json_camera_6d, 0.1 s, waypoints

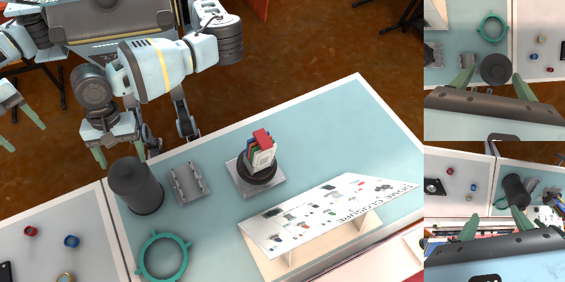R -432 -13 699, 34 68 65, 71 -64 30, 70. L -215 45 730, 10 73 67, -98 17 -4, 83. Base. Camera 951, -5 -46 -88
{"right": {"position": [-0.432, -0.013, 0.699], "rotation": [-0.620, -0.358, 0.698, 0.707, -0.640, 0.299], "gripper": 0.070}, "left": {"position": [-0.215, 0.045, 0.730], "rotation": [0.143, 0.660, -0.738, -0.985, 0.169, -0.040], "gripper": 0.083}, "base": [0.000, 0.000, 0.000]}

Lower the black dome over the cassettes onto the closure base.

{"right": {"position": [-0.431, -0.014, 0.698], "rotation": [-0.618, -0.359, 0.699, 0.708, -0.642, 0.296], "gripper": 0.070}, "left": {"position": [-0.213, 0.044, 0.730], "rotation": [0.143, 0.660, -0.738, -0.985, 0.168, -0.041], "gripper": 0.083}, "base": [0.000, -0.008, 0.000]}
